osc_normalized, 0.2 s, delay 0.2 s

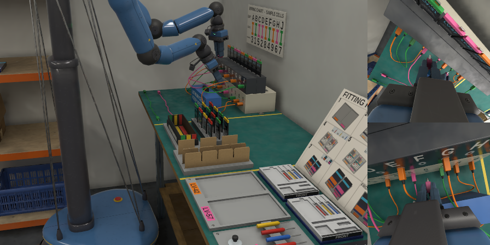R 606 17 111, 49 -5 -87, -9 -100 0, 12. L 653 149 218, 12 2 -99, 41 -91 3, 12. Base. Camera -134 -1775 622, 28 89 -35, 96 -30 -1

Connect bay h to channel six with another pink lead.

[0.001, -0.002, -0.005, 0.000, 0.000, 0.000, 1.00, 0.000, 0.000, 0.000, 0.004, 0.000, -0.004, 1.00, 0.000, 0.000, 0.000]
